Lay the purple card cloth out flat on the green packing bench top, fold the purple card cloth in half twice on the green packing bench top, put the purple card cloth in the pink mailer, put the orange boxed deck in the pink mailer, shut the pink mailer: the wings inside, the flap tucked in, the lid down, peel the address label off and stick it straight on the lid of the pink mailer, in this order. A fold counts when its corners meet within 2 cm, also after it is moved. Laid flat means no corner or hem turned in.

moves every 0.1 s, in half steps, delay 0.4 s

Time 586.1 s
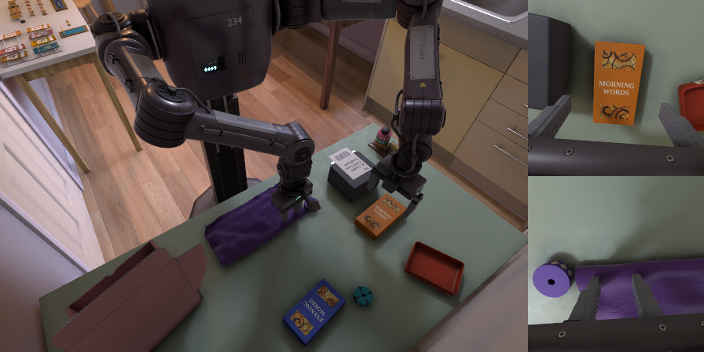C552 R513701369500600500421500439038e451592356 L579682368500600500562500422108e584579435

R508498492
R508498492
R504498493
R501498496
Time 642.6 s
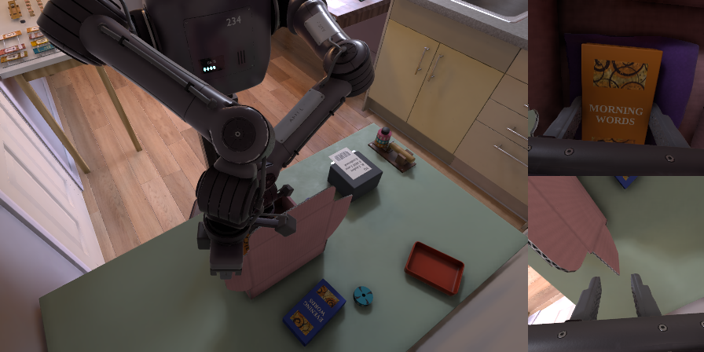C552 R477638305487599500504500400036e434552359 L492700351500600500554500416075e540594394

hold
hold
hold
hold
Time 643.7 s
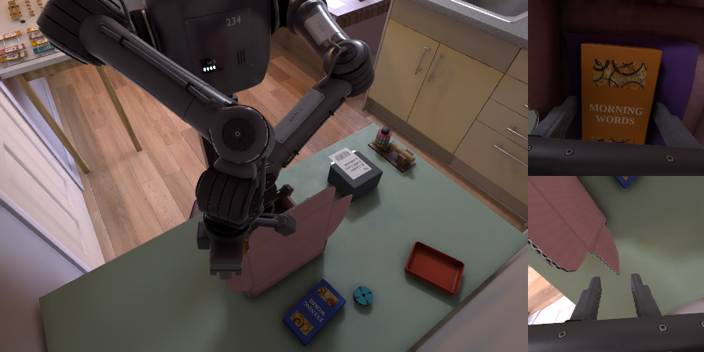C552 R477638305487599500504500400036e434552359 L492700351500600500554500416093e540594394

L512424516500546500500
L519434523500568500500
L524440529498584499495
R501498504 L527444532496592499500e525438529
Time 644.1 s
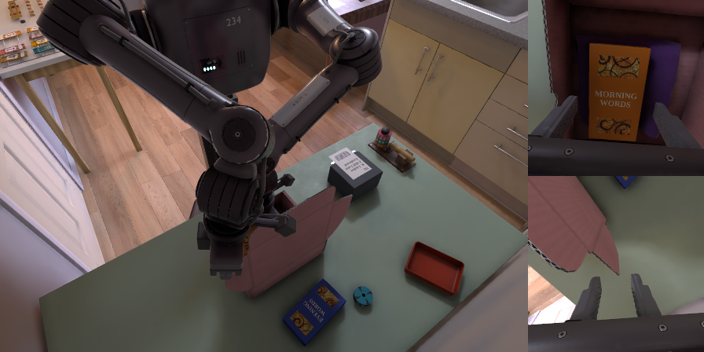C552 R477638305487599500504500400036e434552359 L492687351500600499553500415093e543586395

L526444534498594499495
L524446533498594499500
L523450531498590499495
L519460523498568499500
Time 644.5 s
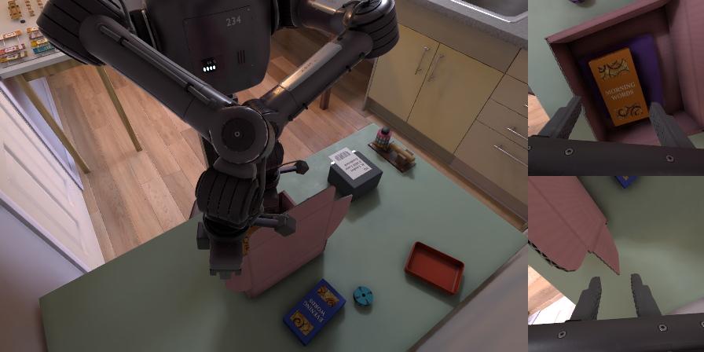C552 R477638305487599500504500400036e434552359 L496672356500600498506498400083e549573399

L512474516498544499495
L506488508501522498500
L501496504501508498495
hold
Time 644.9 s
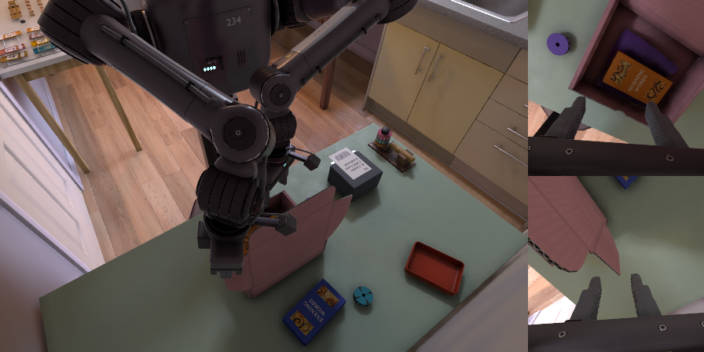C552 R477638305487599500504500400036e434552359 L501660362498600497439496421073e555561408

L498500501500498500495
L499498502
L499498502500500500495
hold
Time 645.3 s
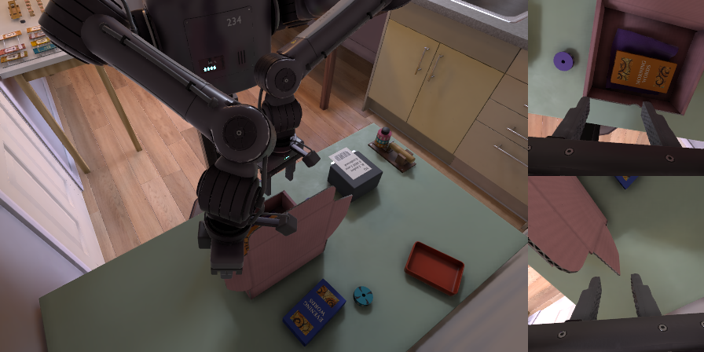C552 R478638305486599500504500400036e434552359 L503657364499600497423497436063e557557410

L499500502500500500495
hold
L499498502500500500495
hold
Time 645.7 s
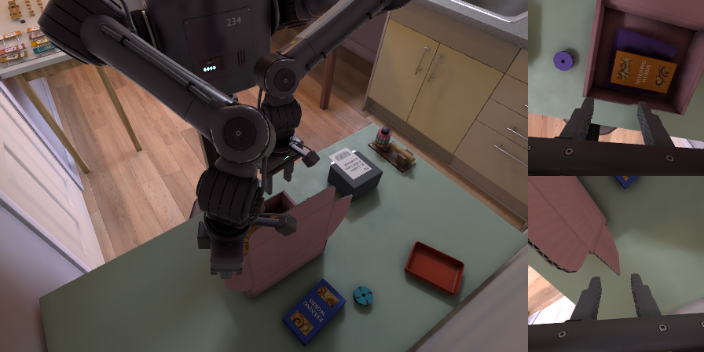C552 R477638305486599500504500400036e434552359 L503657364499600497423497436053e557558410

L499498502500500500495
hold
L503496503500504500497e499494502
L518486503498516499500e509484515
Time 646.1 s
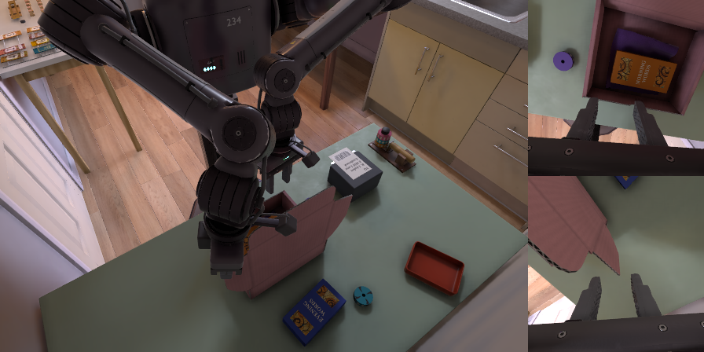C552 R477638305486599500504500400036e434552359 L503657364499600497423497436043e557558410

L539472500496536499500e518478527
L566454499496562499500e525468546
L585440497497580497500e530460561
L593438493497584497500e524462560
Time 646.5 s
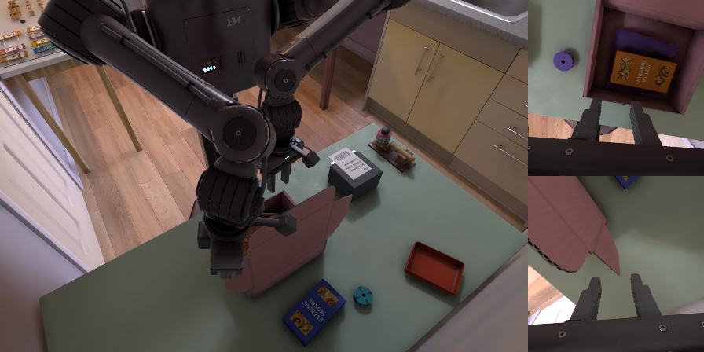C552 R477638305486599500504500400036e434552359 L503657364498600497423497437035e557557411

L588444486497580497500e515468547
L576460468497570497500e505484522
L564476451497558497500e498506491
L555490438499544498500e490518468
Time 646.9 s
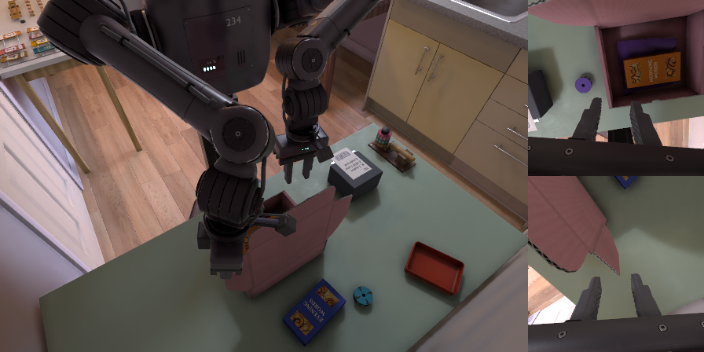C552 R477638305487599500504500400036e434552359 L514649363498600495406497467035e563549421

L543498437499532498500e486524457
L529500452499522498500e487520463
L517500473499514498500
L506498491
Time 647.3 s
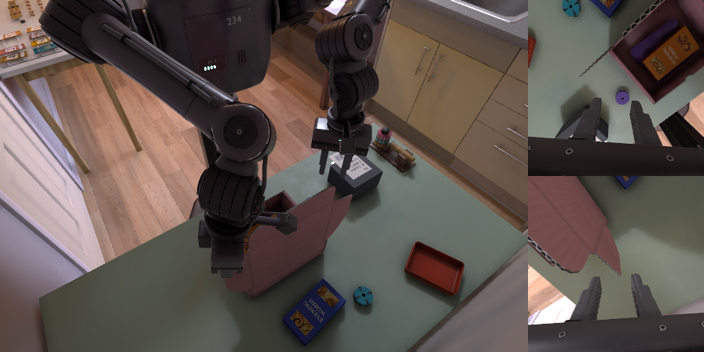C552 R478638306486599499504500400036e434552359 L535638356497600494404498528035e565546428

L500498500498502499500
hold
hold
hold
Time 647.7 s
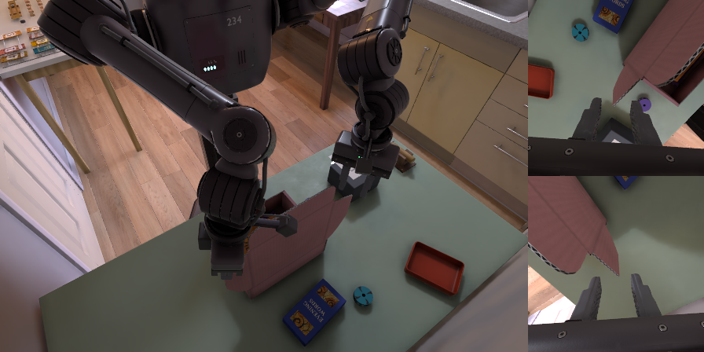C552 R478638305486599500504500400036e434552359 L543638345497600494411499545035e563549422

hold
hold
L495498503
hold
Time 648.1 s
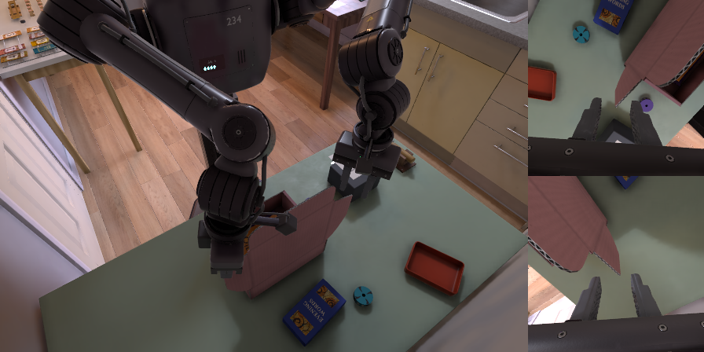C552 R478638306486599499504500400036e434552359 L543638345497600494411500546035e563549422

hold
R497510503 L499510504
R497522503 L497522505498500501500
R497538503501500498500 L495536511
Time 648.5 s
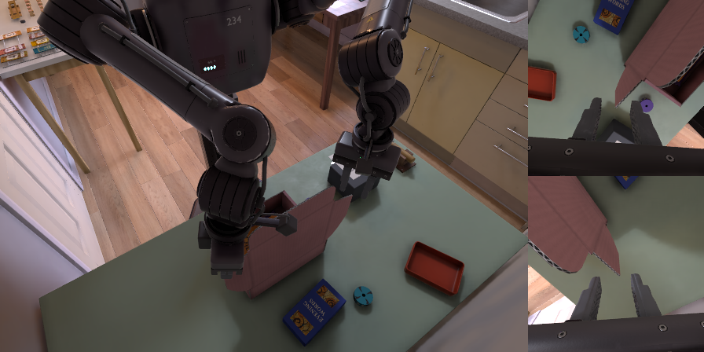C552 R478638305486599500504500400036e434552359 L543638345497600494411500546035e563549421

R498546506501500496497 L495546513498500501497
R496538509499500496500 L492538514498500501500e519530499
R495522513499500496500 L488522513498500501500e515522500
R494508517 L486508513e504508499
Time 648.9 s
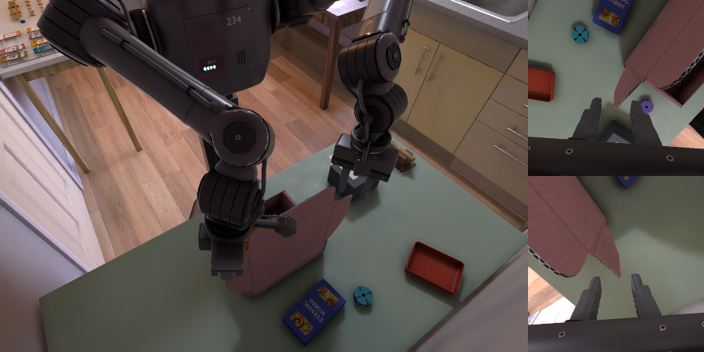C552 R477641306486599500504500400036e433553358 L542641345496600493411500546035e564550421

R493500519 L486502513500500500497
R494498517500502500497 L486498513500498500500
R494498517500504500500 L486498513500496500497
R495500519500510500497 L487498511500490500500
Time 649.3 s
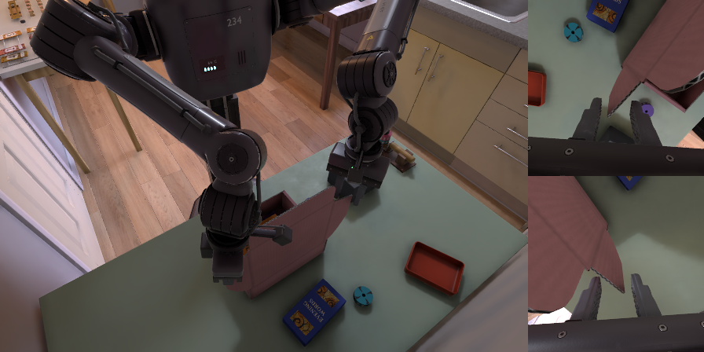C552 R477649307489599500504500400036e429556356 L541649348495600491411500546032e568555422

R495500519500518500500 L485498511500482500497
R497500520500530500497 L482500512500470500500
R500498523500540500500 L481500510500458500497
R504498524502546501497 L478498507500454500500
